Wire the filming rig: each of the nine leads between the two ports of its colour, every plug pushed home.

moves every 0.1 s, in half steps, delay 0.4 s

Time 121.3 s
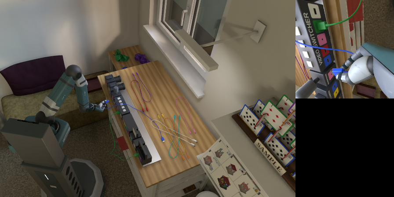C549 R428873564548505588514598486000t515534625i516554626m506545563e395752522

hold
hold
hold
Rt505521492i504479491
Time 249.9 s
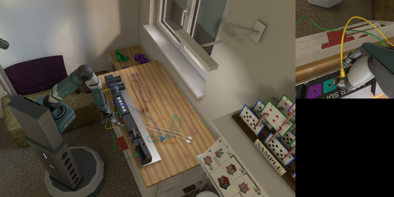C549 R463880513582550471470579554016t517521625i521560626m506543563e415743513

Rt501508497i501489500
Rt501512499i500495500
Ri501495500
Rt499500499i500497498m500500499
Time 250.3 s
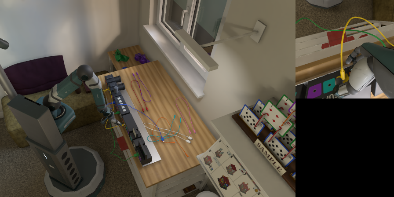C549 R463880513582550471470579554028t517517610i517576608m506543574e415743513

Ri500497500m500501500
Rt500499500m500500501
Rt501502500m500500501
Rt501504500
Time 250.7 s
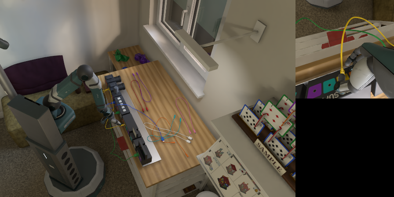C549 R463880513582550471470579554014t517527607i517568608m506543574e415743513

Rt500504499i501495498m500500499
R501500502501502502500t500502500i500500499m500500499
R503500500501504504500i500501500m500501500
R506502500502508509500m500500501
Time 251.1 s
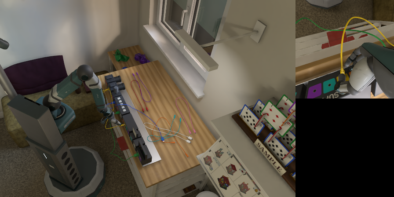C549 R463880513582550471470579554013t517526606i517565608m506543575e415743513

R510504502503512513500
R513504502503514516500
R513504502505516517500
R510504502503514513500
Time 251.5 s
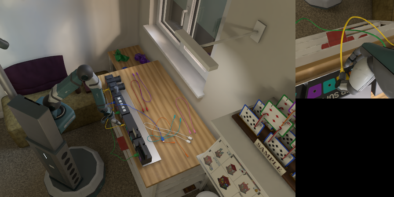C549 R464880514580551470470578555009t517529606i518564607m506544574e415743513

R507504502502510509500
R504502502501506507500
hold
R500500500500502500500
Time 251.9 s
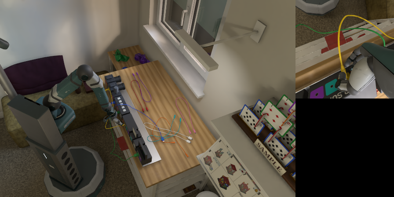C549 R465881514571561464468573560010t517529606i518565608m506543575e415743513

hold
R500500500500500500500
Rt500505500i500495500
hold
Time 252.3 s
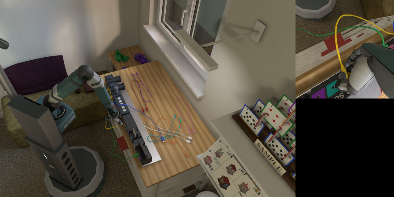C549 R466882514566565461467571562010t517529606i518565608m506543575e416743513

hold
Rt500499500i501495500
Rt500497500i501495500
Ri501495500
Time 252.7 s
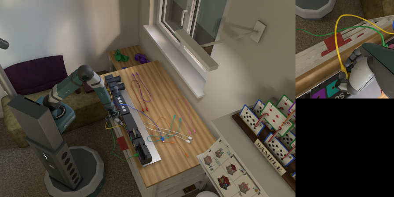C549 R466882514566565461467571562009t517530606i518565608m506543575e416743513

Ri500495500
Ri500495500
Rt500501500i500499500
Rt501504498i501497497m500500499
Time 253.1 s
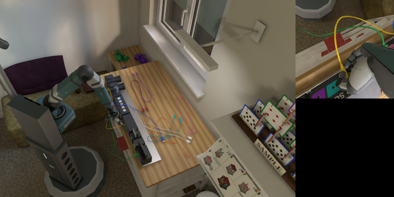C549 R466882514566565461467571562004t517531606i519557608m506543575e416743513

Rt501509496i502494495m500500497
Rt502515493i503488492
Rt501514493i502487492m500500497
R500500500t501514492i503486491m500500497
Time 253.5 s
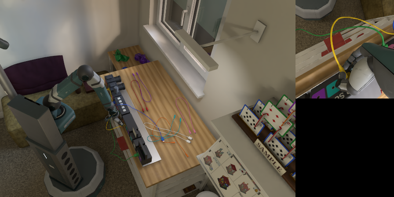C549 R466882514566565461467571562003t517530607i519554608m506543575e416743513

Ri503486491m500500497
Rm500500497
Rm500500497
R501498502498500504500
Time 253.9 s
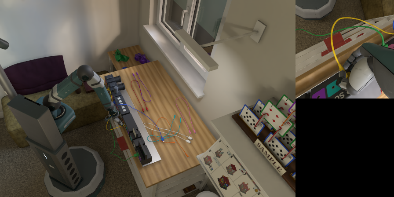C549 R466882514566565461467571563001t518533607i519554608m506543571e416743513

R504496502498500513500m500500497
R507496505498500513500
R508498503497498508500m500500497
R510500505497496505500
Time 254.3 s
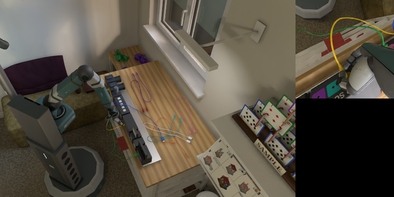C549 R466882514566565461467571563001t518533607i519554608m506544568e416743513

R511500504498494504500
R511500504t499514491m500501499
R505502503498498501500
R504502502
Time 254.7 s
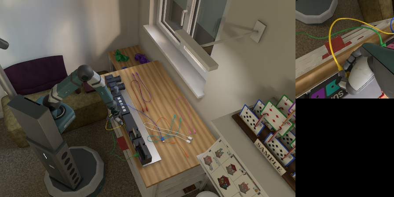C549 R467881514561569460461569561001t520533607i519554608m506544564e416743513

Rt500509497i502490495
Rt500506499i501493497
Rt500503500i501495498m500500501
Rt499500500i500497499m500500503
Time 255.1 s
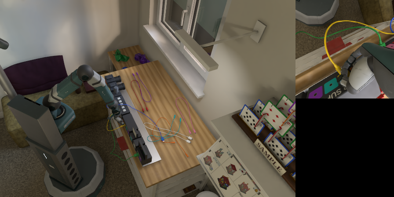C549 R468881515561569461459569559000t519539603i520550605m506544563e416743513

Rt499499500m500499504
Rm500499504
Rt500500501m500500504
R503498500m500500503
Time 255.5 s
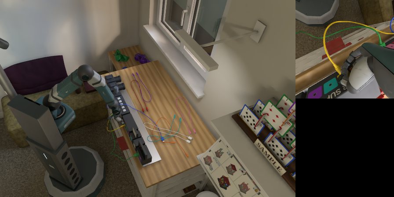C549 R468881515561570461459569559000t519540604i520550607m506544563e416743514

R503486500e502486499
R504470499e503470500
R502456499t500502500e500456500
R500446500t500503499e493450498
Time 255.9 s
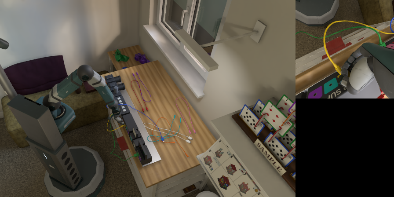C549 R468881515560570461459569559000t518539604i519550607m507544568e416743513

R500512500t500504499i501497498e513508502
Rt500504498i501496498m500500499e506536500
Rt501505498i501495497e493522498
Re487502498
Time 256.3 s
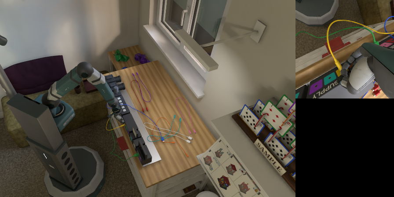C549 R468874515560570461459569559000t518538605i519550607m507543569e416737513

R497500500t501506497i501494497m500500499e490506498
Rm500501499
Rt500507496i501494496m500501499
Rt501507496i501495497
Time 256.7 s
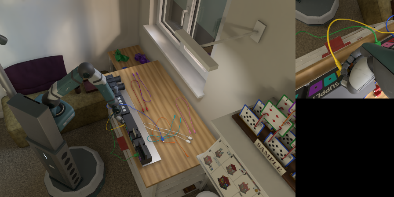C549 R469877515560570461459569559000t518539605i520549607m507543569e417738514

Rt501501503i499503507m500499506
Rt498484516i498522518m499503528
Rt497462519i499547518m498524550
Rt496455513i500547510m497559549
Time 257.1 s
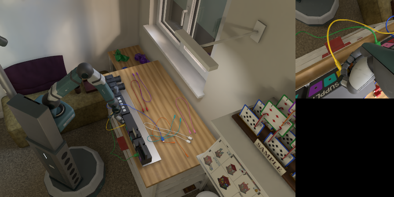C549 R468877515561570461459569559000t518539606i520549607m507544568e416739513

Rt500463503i501542505m498553530
Rt497481499i502524498m500534509
Rt500487497i502510497m500516500
Rt499495498m499515498
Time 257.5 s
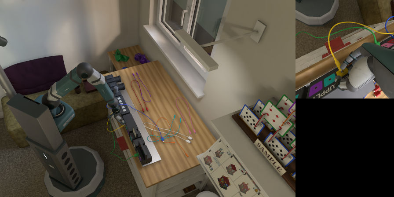C549 R468876515561569461459569559026t517516623i519562624m504553607e416739513

Rt500499500i501504499m499515499
Rm500506500
Ri500503499m500498501
hold
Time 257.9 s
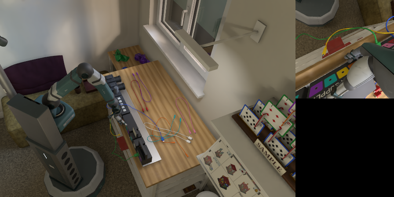C549 R468877515560570461459569559096t516487623i521602625m505601625e416739513

hold
hold
Rm500499500
hold
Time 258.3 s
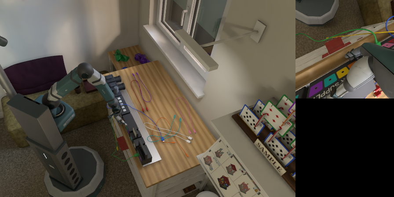C549 R468877515560570461459569559096t515487623i521606624m504610625e416739513

hold
hold
hold
hold
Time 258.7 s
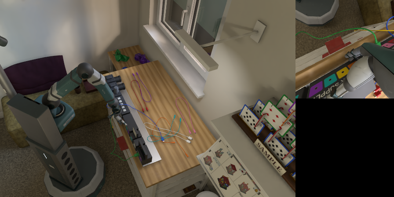C549 R468877515560570461459569559096t515488623i521606624m504607625e416739513

hold
hold
hold
hold
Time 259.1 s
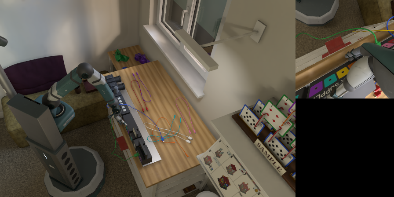C549 R468877515560570461459569559096t515488623i521606624m504607625e416739513

hold
hold
hold
hold
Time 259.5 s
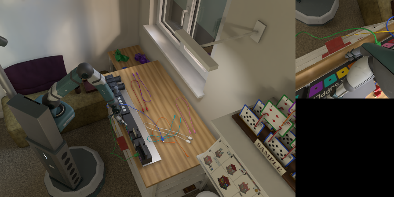C549 R468877515560570461459569559096t515488623i521606624m504607625e416739513

hold
hold
hold
hold
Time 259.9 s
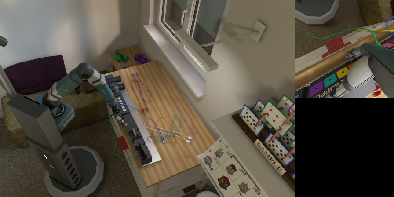C549 R468877515560570461459569559096t515488623i521606624m504607625e416739513

hold
hold
hold
hold
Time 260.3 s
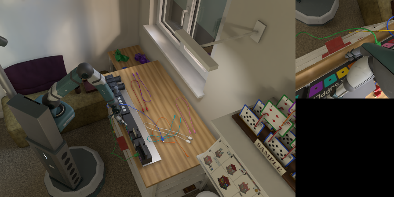C549 R468877515560570461459569559096t515488623i521606624m504607625e416739513

hold
hold
hold
hold
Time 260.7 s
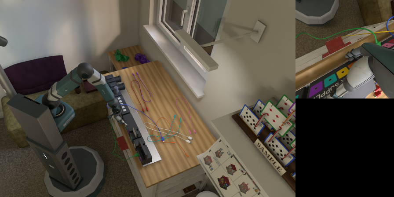C549 R468877515560570461459569559096t515488623i521606624m504607625e416739513

hold
hold
hold
hold
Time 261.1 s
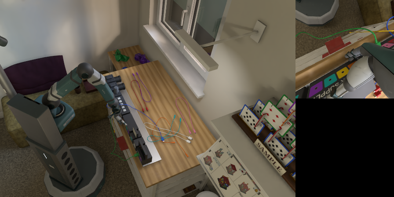C549 R468877515560570461459569559096t515488623i521606624m504607625e416739513

hold
hold
hold
hold
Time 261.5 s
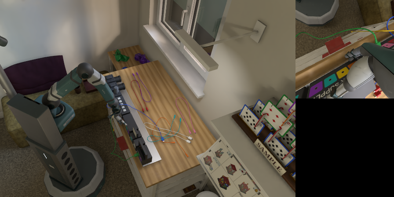C549 R468877515560570461459569559096t515488623i521606624m504607625e416739513

hold
hold
hold
hold
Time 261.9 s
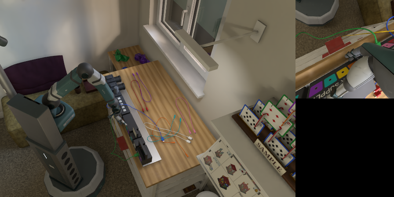C549 R468877515560570461459569559096t515488623i521606624m504607625e416739513

hold
hold
hold
hold
